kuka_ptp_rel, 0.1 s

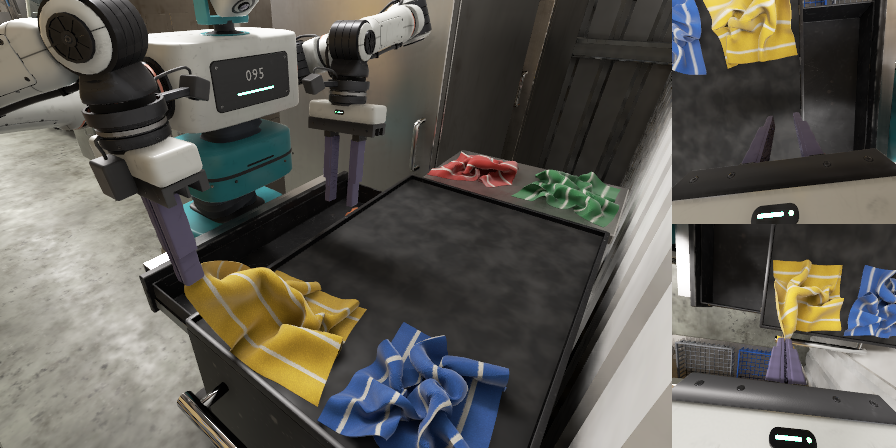R joints 111 71 -92 103 -77 102 -56, 423 -370 1097, 5 7 -100, 100 0 5, 2. L joints 111 12 -96 97 -72 76 -3, 412 -49 1062, 6 -17 -98, -100 -9 -5, 36. Torso joints 400. Base. Camera 780 -538 1382, -52 67 -53, 79 61 0

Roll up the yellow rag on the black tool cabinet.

R: GRIP(0.0)
L: PTP_REL {A1 -0.37, A2 -2.59, A3 0.24, A4 -2.54, A5 0.26, A6 0.29, A7 -0.17}
L: GRIP(32.6)
